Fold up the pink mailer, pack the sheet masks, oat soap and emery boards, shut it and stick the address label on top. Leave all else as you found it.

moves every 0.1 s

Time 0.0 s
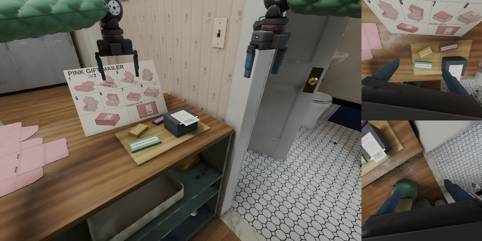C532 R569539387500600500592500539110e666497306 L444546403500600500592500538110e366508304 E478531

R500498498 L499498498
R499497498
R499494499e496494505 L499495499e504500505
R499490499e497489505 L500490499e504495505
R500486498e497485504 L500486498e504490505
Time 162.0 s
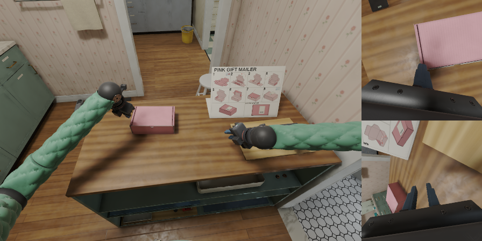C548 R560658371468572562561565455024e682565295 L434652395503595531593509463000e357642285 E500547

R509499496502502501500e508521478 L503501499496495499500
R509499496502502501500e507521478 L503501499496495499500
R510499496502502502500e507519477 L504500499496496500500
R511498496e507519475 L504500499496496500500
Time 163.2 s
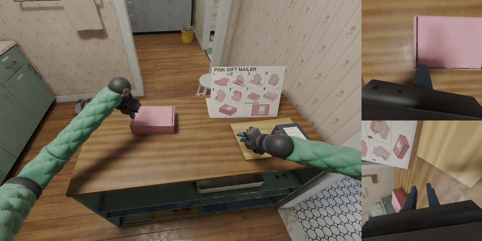C548 R573658368469566568553571454024e690585264 L439653395500599516598503481000e364643294 E500547

R510499495502502502500e500514480 L503500499497497499500
R510498496502502501500e500514481 L502499499497497499500e503496509
R510499496502502501500e499515481 L503500498497497500500
R509498496e499514481 L503499499497496500500e504496510
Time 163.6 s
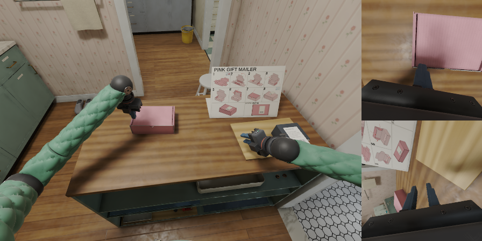C548 R578658366470564570550574454024e691590254 L441654395499599512599502486000e365642297 E500547

R510498496501502501500e498513482 L504500499497496500500
R510498496502502502500e498513482 L503499499497496499500e504496509
R510499496502502502500e498513481 L503500498497497499500
R510499495502502501500e497514481 L502500499497497500500e503496509
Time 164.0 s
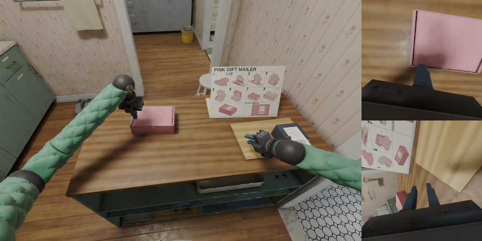C548 R582658365470562572547575455024e691593246 L442654395500600507600501491000e365641299 E500547

R512498495502502501500e496515478 L503500499497497500500
R514499494502503502500e496515475 L502499499498497500500e503495508
R516499494502503502500e496514474 L502500498498497499500e502496507
R516498494502503502500e496513474 L501499499498497500500
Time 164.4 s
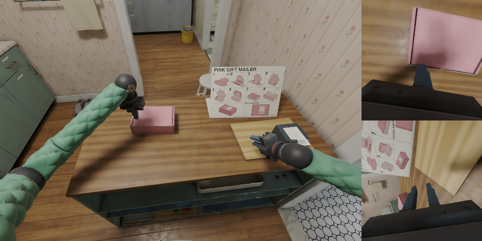C548 R588658363471560575544578455024e690597235 L443655395500600504600501495000e365639301 E500547

R516498494502503502500e495513475 L502500499497497500500e504497508
R516498494503503502500e495511476 L503499499497497500500
R516499494503503502500e495510477 L502499499498497499500e502495508
R520499493503504503500e494510473 L502499499499498499500
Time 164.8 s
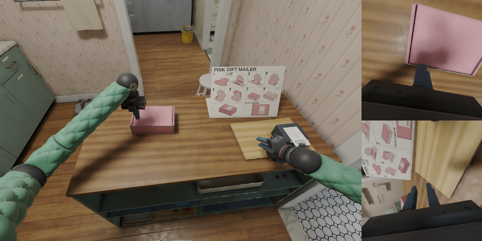C548 R595658361472556578539581456024e689600224 L445655395500600500600500499000e366638304 E500547

R526498491503505504500e490514464 L499499499499499500500
R530498489504506504500e485520456
R531498488504506504500e481523455
R540498486506507505500e473528446
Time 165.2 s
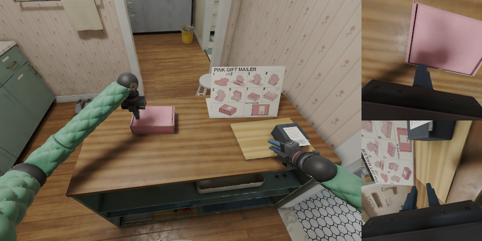C548 R608658358475551582531585457024e683606206 L445655395500600500600500500000e366638304 E500547

R551498484507509507500e465532438
R561499481508510508500e459532437
R563498480508511509500e463523446
R559500484508511508500e477509465
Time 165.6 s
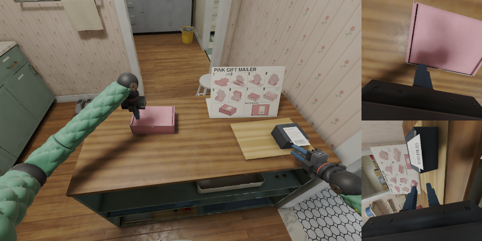C548 R633658351481539590514592463024e669616181 L445655396500600500600500500000e366638305 E500547

R555502490507510507500e489501480
R542504500506508505500
R525507509504505504500
R509504510
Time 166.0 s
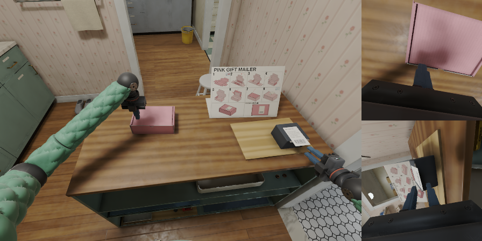C548 R648660352487532594504595469024e666616176 L445655396500600500600500500000e366638305 E500547

R503501505
hold
hold
hold
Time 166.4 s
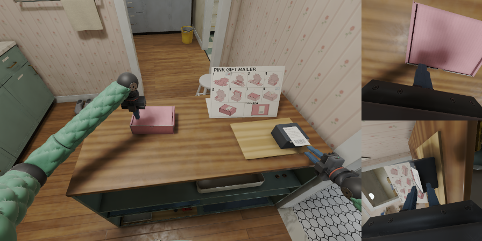C548 R648661352487531594504595469024e667617177 L445655395500600500600500500000e366638305 E500547

hold
R498498500
R497498500 L498499499
hold
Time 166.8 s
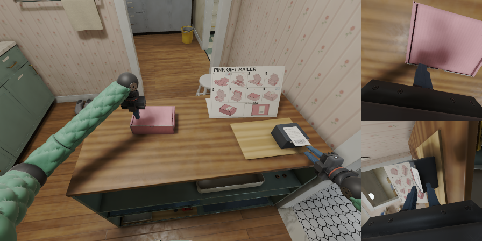C548 R648661352487532594504595469024e666618177 L445655396500600500600500500000e366638305 E500547

hold
L499499499
hold
R499499501
R497499508 L499499499
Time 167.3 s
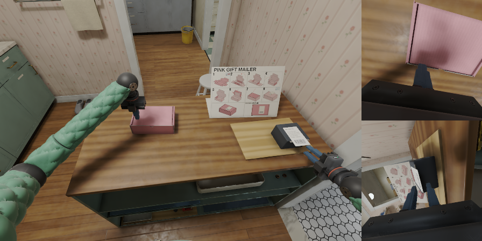C548 R648661353487532594504595469024e666618178 L444655396500600500600500500000e366638305 E500547

R496499516501501500500
R496499521
R496500521
R496499516
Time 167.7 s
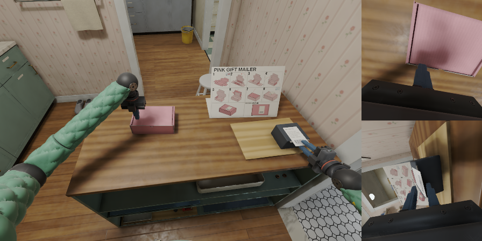C548 R646661362488531594504595470024e665625184 L444655395500600500600500500000e366638304 E500547

R497499510
R498498503
hold
hold
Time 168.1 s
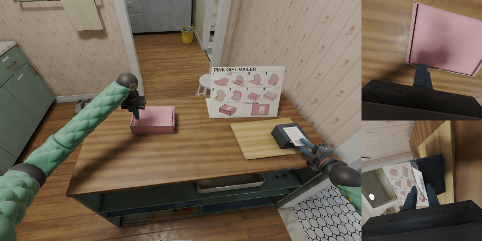C548 R645661363488531594504595469024e664628187 L444655395500600500600500500000e366638304 E500547

R499498499500500500476
hold
hold
hold
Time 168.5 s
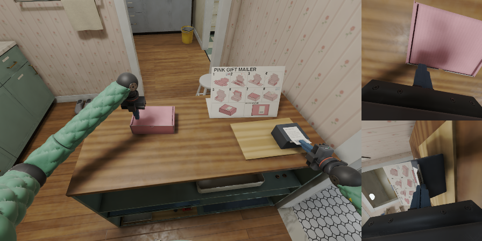C548 R646661364488530595504595470000e664628187 L444655395500600500600500500000e366638304 E500547

hold
hold
R500489499
R498475499
R491461501500498500500
